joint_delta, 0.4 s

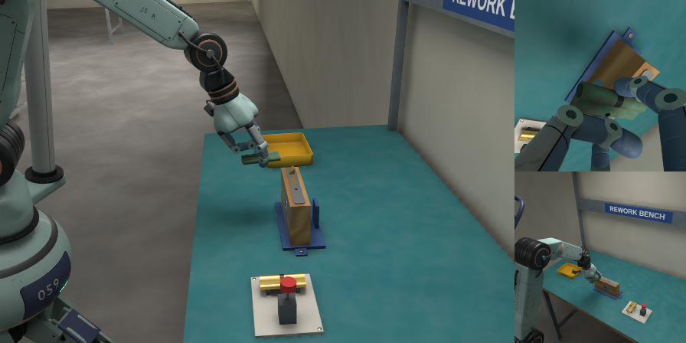R joints -30 7 112 -11 32 10, 424 242 149, 31 16 -94, 83 44 35, 36, tips 0 29 102, 22 11 147, -21 13 147. Torso joints 174. Base. Camera 747 -661 577, -30 85 -43, 95 32 -3

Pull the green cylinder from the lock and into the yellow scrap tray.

R396571412459531563485t500500500i489499496m511499496 B500500500
